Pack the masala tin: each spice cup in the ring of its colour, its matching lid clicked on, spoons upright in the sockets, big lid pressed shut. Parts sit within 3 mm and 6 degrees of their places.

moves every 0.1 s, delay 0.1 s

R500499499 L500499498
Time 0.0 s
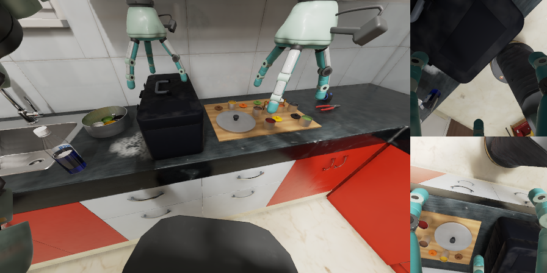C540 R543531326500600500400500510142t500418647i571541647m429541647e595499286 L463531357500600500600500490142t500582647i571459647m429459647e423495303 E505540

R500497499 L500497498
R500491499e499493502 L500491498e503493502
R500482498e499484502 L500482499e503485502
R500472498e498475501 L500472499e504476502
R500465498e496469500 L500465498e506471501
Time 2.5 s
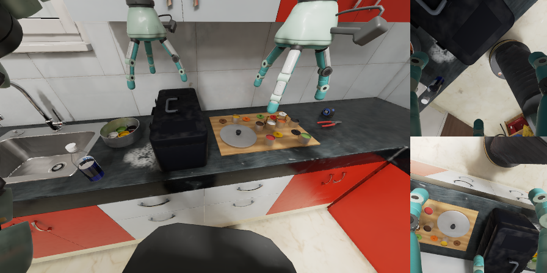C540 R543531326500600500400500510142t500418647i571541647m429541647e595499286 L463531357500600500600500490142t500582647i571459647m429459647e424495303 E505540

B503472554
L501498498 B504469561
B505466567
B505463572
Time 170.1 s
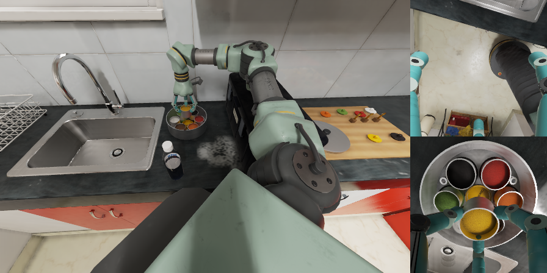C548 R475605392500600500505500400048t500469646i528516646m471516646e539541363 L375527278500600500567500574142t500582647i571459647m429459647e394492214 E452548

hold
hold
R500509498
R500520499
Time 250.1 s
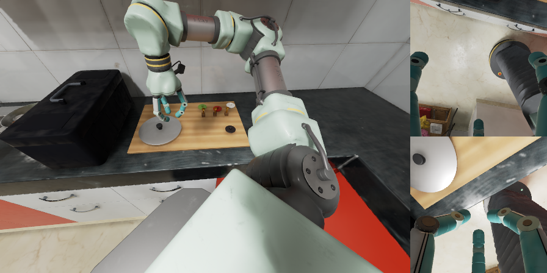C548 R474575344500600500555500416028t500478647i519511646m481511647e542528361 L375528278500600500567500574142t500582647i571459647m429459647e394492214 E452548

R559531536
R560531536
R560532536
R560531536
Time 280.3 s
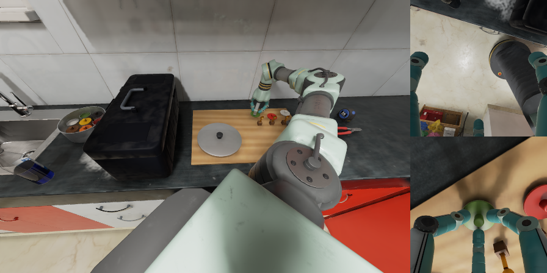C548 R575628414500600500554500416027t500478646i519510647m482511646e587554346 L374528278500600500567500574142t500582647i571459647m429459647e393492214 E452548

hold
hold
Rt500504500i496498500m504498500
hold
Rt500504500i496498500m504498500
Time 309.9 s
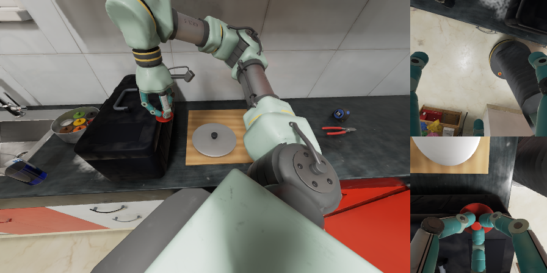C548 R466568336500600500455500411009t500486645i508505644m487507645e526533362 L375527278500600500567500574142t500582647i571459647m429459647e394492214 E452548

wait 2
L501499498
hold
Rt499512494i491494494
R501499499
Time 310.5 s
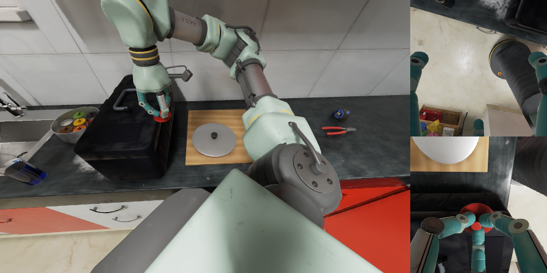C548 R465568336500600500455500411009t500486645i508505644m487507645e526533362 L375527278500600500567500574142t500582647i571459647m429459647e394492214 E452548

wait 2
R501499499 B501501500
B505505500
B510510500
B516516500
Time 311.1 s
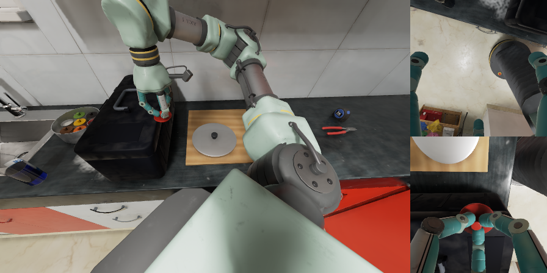C548 R465568336499600500455500411009t500486646i508505644m487507645e523533362 L375527278500600500567500574142t500582647i571459647m429459647e392492214 E452548

B522521500
B527526500
Rt499513494i492494495 B531531501
B536535501
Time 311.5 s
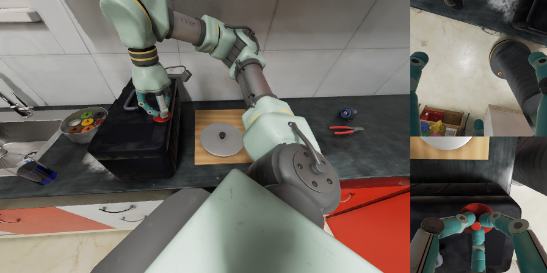C548 R465568336500600500455500411009t500486646i508504644m487507645e522533362 L374527278500600500567500574142t500582647i571459647m429459647e391492214 E452548

B540538500
B543542500
Rt499512493i492495495m512488491 B546545501
B548547501
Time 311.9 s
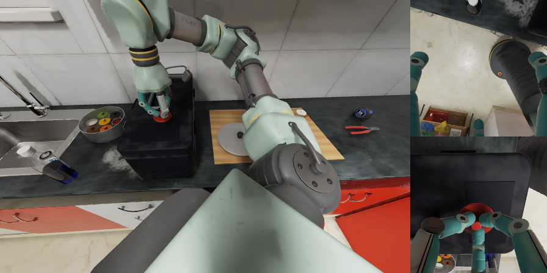C548 R465568336500600500455500411009t500486646i509504644m487507645e521533362 L375527278500600500567500574142t500582647i571459647m429459647e390492214 E452548

B550549501
Rt499513493m513487491 B552551500
Rt499514493i490493494m514486490 B553552500
Rt499515492i489493493m515486489 B553551501
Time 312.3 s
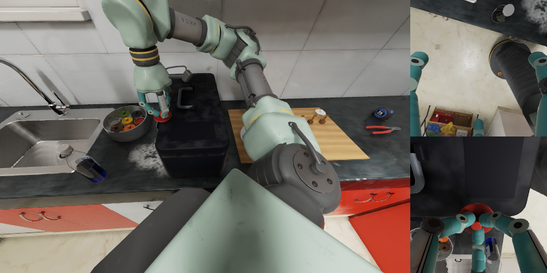C548 R465568336500600500455500411009t500486645i509504644m487507645e522533362 L375527278500600500567500574142t500582647i571459647m429459647e390492214 E452548

Rt499515492i488492493 B552550501
Rt499516491i488492492m516486488 B550549501
Rt499516491 B549548500
B547546500
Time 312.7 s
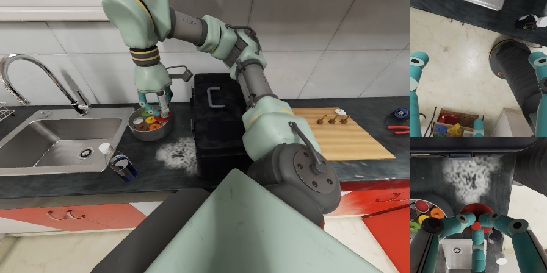C548 R466568336500600500455500411009t500486645i508504644m487506645e523533362 L375527278500600500567500574142t500582647i571459647m429459647e391492213 E452548

B544543501
B540539501
B536535500
B532531500
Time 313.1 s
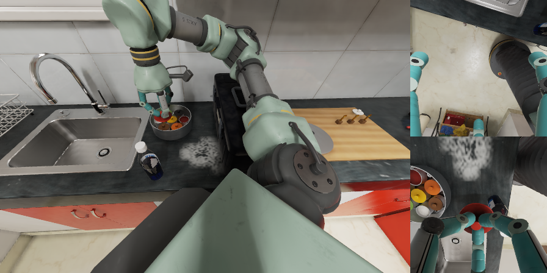C548 R466568336500600500455500411009t500486645i508504644m487506645e525533362 L375528278500600500567500574142t500582647i571459647m429459647e393492214 E452548

B527527501
Rt499516492i489493493 B522522501
B517517500
B512511500
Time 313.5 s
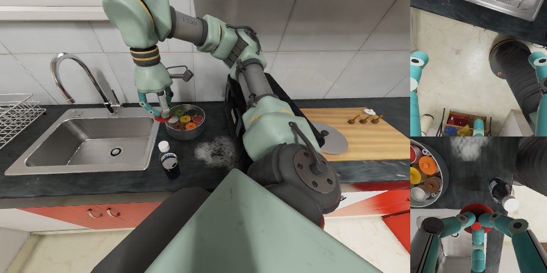C548 R466568336500600500455500411009t500486645i508504644m487506645e526533362 L375527278500600500567500574142t500582647i571459647m429459647e394492213 E452548

B506506500
Rt499515491i490493493
Rt499514492m516486489
Rt499515492i491493494m515486489
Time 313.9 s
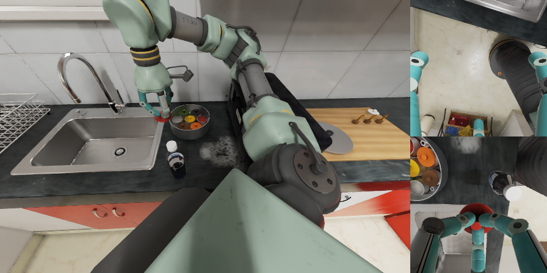C548 R466568336500600500455500411009t500486645i508504644m487506645e527533362 L375527278500600500567500574142t500582647i571459647m429459647e395492213 E452548

hold
Rt499516491i490493493m516486488
Rt499516491
Rt499516492i490493494
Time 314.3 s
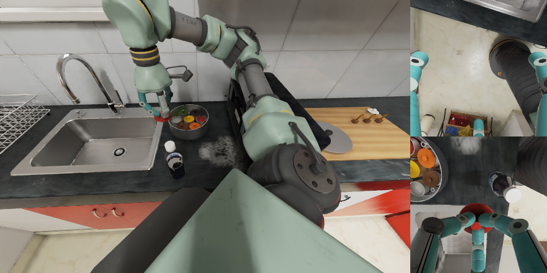C548 R465568336500600500455500411009t500486645i508504644m487506645e526533362 L375527278500600500567500574142t500582647i571459647m429459647e394492214 E452548

Rt499516491
Rt499516491
Rt499516491
Rt499516491
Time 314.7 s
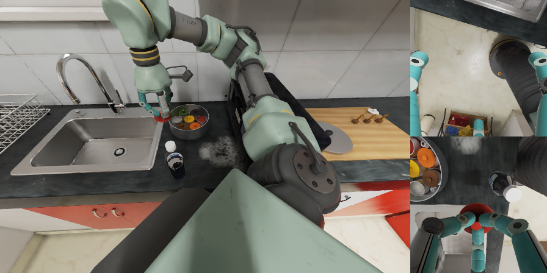C548 R466568336500600500455500411009t500486645i508504644m487506645e526533362 L375527278500600500567500574142t500582647i571459647m429459647e394492214 E452548

Rt499516492i491493494
Rt499516492
Rt499516492
R503505503t499515492m516486489
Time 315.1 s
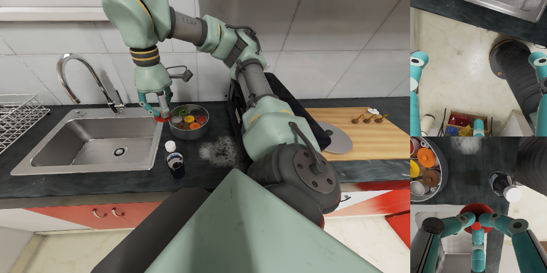C548 R466568336500600500455500411009t500486646i508504645m487506645e526533362 L375527278500600500567500574142t500582647i571459647m429459647e394492214 E452548

R507514511t499514492i491494494m515486489
R512527522t499514492i492494494
R518538532t499514493i492494495
R522543540t499515492m515487489
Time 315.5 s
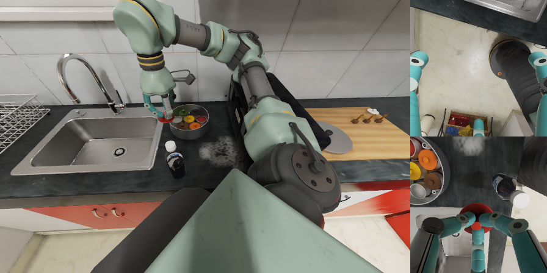C548 R468575341500600500455500411009t500486646i508504644m487506645e531537363 L375527278500600500567500574142t500582647i571459647m429459647e394492214 E452548

R525545546t499516491i491493494m516486488
R527541550t499516491
R528537554t499516491i490493494
R529533556t499517490i489492493m518485487
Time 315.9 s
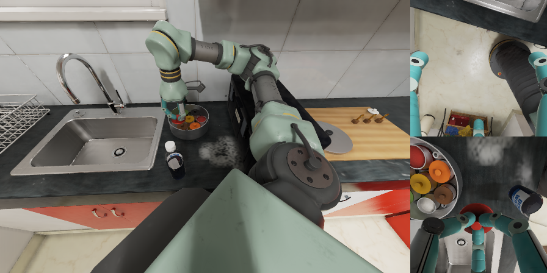C548 R476588356500600500455499411009t500486646i509504644m487507645e544545363 L375527278500600500567500574142t500582647i571459647m429459647e394492214 E452548

R530530557501501500500t499518490i488492492m519485486
R531529558t499518490
R531528558t498517490
R531527558t498517490
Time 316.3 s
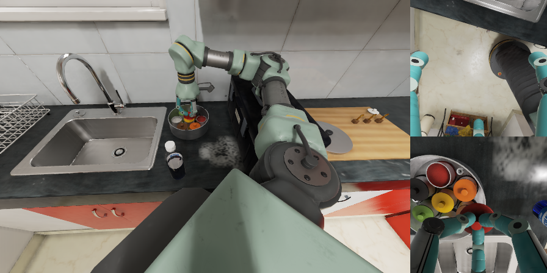C548 R485598375500600499454499411009t500486645i508504644m487507645e554549362 L375527278500600500567500574142t500582647i571459647m429459647e394492214 E452548

R531527558t498517490
R526526548t498517490m519484486
R519526534t498518490
R511521519t498518490i488491492
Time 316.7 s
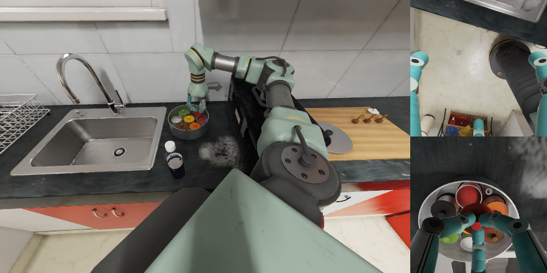C548 R493607391500600499454499411009t500486645i508504644m487507645e557552361 L375527278500600500567500574142t500582647i571459647m429459647e394492214 E452548

R505513508t498517490m519484485
Rt498517491
Rt498517491
Rt498517491i488492492
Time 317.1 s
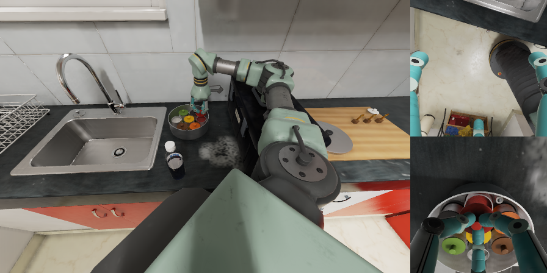C548 R494610393500600500454500411009t500486645i508504644m487507645e557554361 L375527278500600500567500574142t500582647i571459647m429459647e394492214 E452548

Rt498517490m519484486
Rt498517490i489492492
R501505498t498517490m518484486
R502515497t498517490
R502522496t498517490m519484486
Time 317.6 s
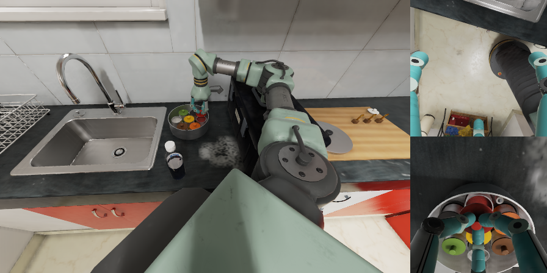C548 R494612393500600500454500411009t500486645i508504644m487507645e558554361 L375527278500600500567500574142t500582647i571459647m429459647e394492214 E452548

R501523496t498517490i488492492m519484485
R501520497t498518490
R500517498t498518490m520483485
R500514499t498518490
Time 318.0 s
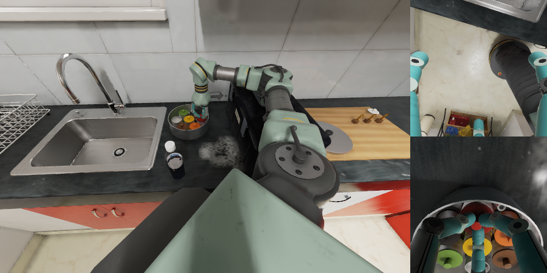C548 R495619393500600500454500411009t500486645i508504644m487507645e558557361 L375527278500600500567500574142t500582647i571459647m429459647e394492214 E452548

R500510499t498518490m519484486
R501507499t498518490m518484486
R501505499t498518490i488491492
R501500499t498518489i487491491m519483485
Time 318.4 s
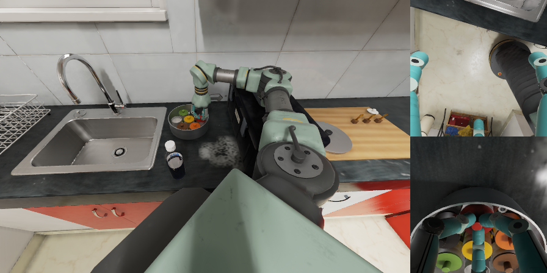C548 R494620394499600501454501411009t500487645i508505644m487507645e558558361 L375527278500600500567500574142t500582647i571459647m429459647e394492215 E452548

R501493499t498518489
R501491499t498518489
R501491499t498518490i487490491
Rt498520488m520483485
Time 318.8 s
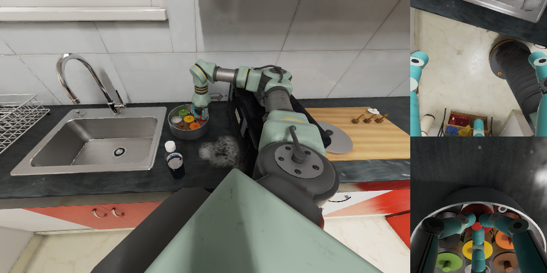C548 R495619393500600500454500411009t500486645i508504644m487507645e558557360 L375527278500600500567500574142t500582647i571459647m429459647e394492214 E452548

Rt498520489
Rt498519489
R500497499t498518489i487491491
Rt498518489m519483485
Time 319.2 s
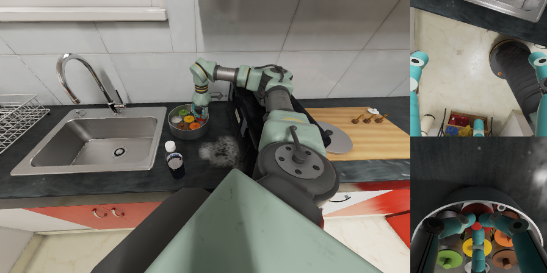C548 R495618393500600500454500411009t500486645i508504644m488507645e558557361 L375527278500600500567500574142t500582647i571459647m429459647e394492214 E452548

Rt498519489
Rt498519489
R500497498t498519489
Rt498519489
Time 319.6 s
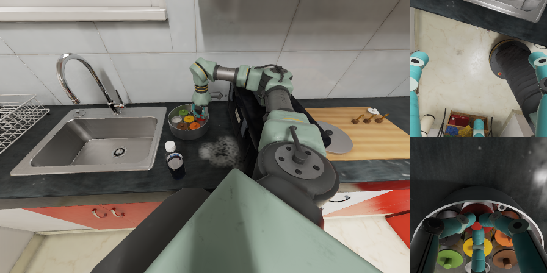C548 R495618393500600500454500411009t500486645i508504644m487507645e558557361 L375527278500600500567500574142t500582647i571459647m429459647e394492214 E452548

Rt498519489i488491491
Rt498518490i488491492m519484486
Rt498518490
Rt498519489
Rt498519489
Rt498518489
R500502499t498518489
R500505499t498519489
R500506498t498519489
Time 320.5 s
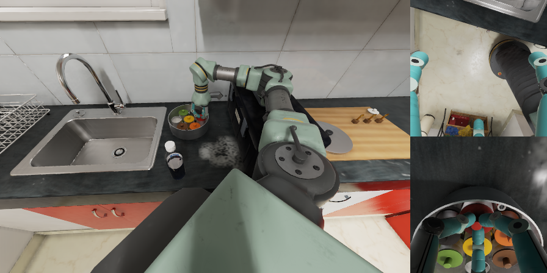C548 R495618393500600500454500411009t500486645i508504644m487507645e558557361 L375527278500600500567500574142t500582647i571459647m429459647e394492214 E452548

Rt498519489
R500500498t498519490
Rt498518490
Rt498518490m520483485
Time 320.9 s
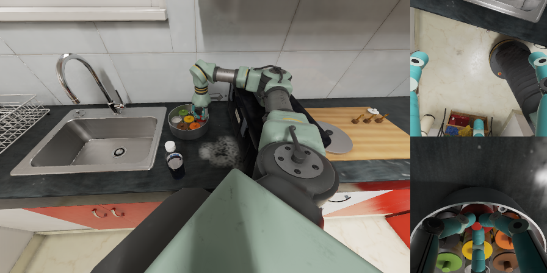C548 R495620393500600500454500411009t500486645i508504644m487507645e558557361 L375527278500600500567500574142t500582647i571459647m429459647e394492214 E452548

Rt498518489m519483485
Rt498518490i489492493m518484486
Rt498518490
Rt498518490m519483486
R501499499t498518490
Rt498518490m518484486
Rt498517490
Rt498517490
Rt498517490m517484487
Rt498517491
Rt498516491i490492493m518486488
Rt499508496i495496497m508492495
Rt500499500i500500501m500499500
Rt500498500i501501500m499501500
R500500499t500497500i502501500m498501500
Rt500497500i503502500m497501500
